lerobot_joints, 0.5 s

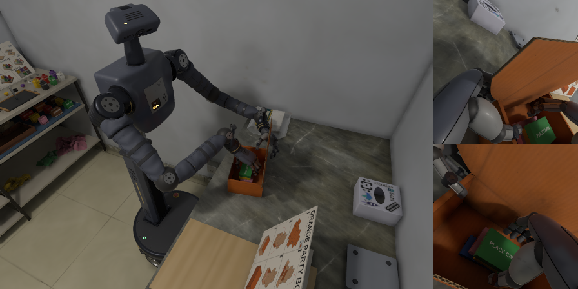R joints 48 10 -73 92 16 -79 62, 520 66 961, 0 0 -100, 98 21 0, 72, tips 15 2 125, 21 90 125, 4 90 125, -12 90 122, -27 91 108. L joints 16 35 -20 76 112 -47 4, 563 187 984, -5 -97 -25, -99 2 14, 59, tips 16 -10 124, 21 -83 125, 4 -84 126, -13 -84 121, -28 -86 109. Torso joints 846. Base. Camera 794 -743 1875, -35 66 -67, 89 45 -3
{"right_j1.pos": 48.1, "right_j2.pos": 9.9, "right_j3.pos": -73.5, "right_j4.pos": 91.9, "right_j5.pos": 16.5, "right_j6.pos": -78.8, "right_j7.pos": 62.0, "right_grip.pos": 75, "right_thumb_x.pos": 15.0, "right_thumb_y.pos": 2.4, "right_thumb_z.pos": 124.5, "right_index_x.pos": 21.2, "right_index_y.pos": 90.0, "right_index_z.pos": 125.5, "right_middle_x.pos": 4.1, "right_middle_y.pos": 89.7, "right_middle_z.pos": 125.3, "right_ring_x.pos": -12.4, "right_ring_y.pos": 90.2, "right_ring_z.pos": 121.6, "right_little_x.pos": -27.3, "right_little_y.pos": 91.5, "right_little_z.pos": 108.4, "left_j1.pos": 16.1, "left_j2.pos": 35.2, "left_j3.pos": -20.1, "left_j4.pos": 75.9, "left_j5.pos": 111.8, "left_j6.pos": -46.9, "left_j7.pos": 3.9, "left_grip.pos": 61, "left_thumb_x.pos": 15.7, "left_thumb_y.pos": -9.6, "left_thumb_z.pos": 124.3, "left_index_x.pos": 20.9, "left_index_y.pos": -83.1, "left_index_z.pos": 125.3, "left_middle_x.pos": 3.6, "left_middle_y.pos": -84.0, "left_middle_z.pos": 125.7, "left_ring_x.pos": -12.7, "left_ring_y.pos": -83.7, "left_ring_z.pos": 121.4, "left_little_x.pos": -27.7, "left_little_y.pos": -86.0, "left_little_z.pos": 109.2, "t1.pos": 845.7, "forward.pos": 0.0, "left.pos": 0.0, "turn_left.pos": 0.0}

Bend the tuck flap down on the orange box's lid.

{"right_j1.pos": 51.2, "right_j2.pos": 9.8, "right_j3.pos": -70.3, "right_j4.pos": 96.3, "right_j5.pos": 19.9, "right_j6.pos": -85.1, "right_j7.pos": 60.3, "right_grip.pos": 77, "right_thumb_x.pos": 15.0, "right_thumb_y.pos": 2.2, "right_thumb_z.pos": 124.5, "right_index_x.pos": 21.1, "right_index_y.pos": 91.0, "right_index_z.pos": 125.4, "right_middle_x.pos": 4.1, "right_middle_y.pos": 90.8, "right_middle_z.pos": 125.2, "right_ring_x.pos": -12.3, "right_ring_y.pos": 91.3, "right_ring_z.pos": 121.5, "right_little_x.pos": -27.2, "right_little_y.pos": 92.9, "right_little_z.pos": 108.4, "left_j1.pos": 16.0, "left_j2.pos": 34.8, "left_j3.pos": -19.8, "left_j4.pos": 75.2, "left_j5.pos": 112.0, "left_j6.pos": -47.1, "left_j7.pos": 2.7, "left_grip.pos": 60, "left_thumb_x.pos": 6.8, "left_thumb_y.pos": -11.1, "left_thumb_z.pos": 123.4, "left_index_x.pos": 20.8, "left_index_y.pos": -84.1, "left_index_z.pos": 126.0, "left_middle_x.pos": 3.7, "left_middle_y.pos": -84.0, "left_middle_z.pos": 125.9, "left_ring_x.pos": -12.7, "left_ring_y.pos": -83.9, "left_ring_z.pos": 121.4, "left_little_x.pos": -27.6, "left_little_y.pos": -85.8, "left_little_z.pos": 109.2, "t1.pos": 845.5, "forward.pos": 0.0, "left.pos": 0.0, "turn_left.pos": 0.0}
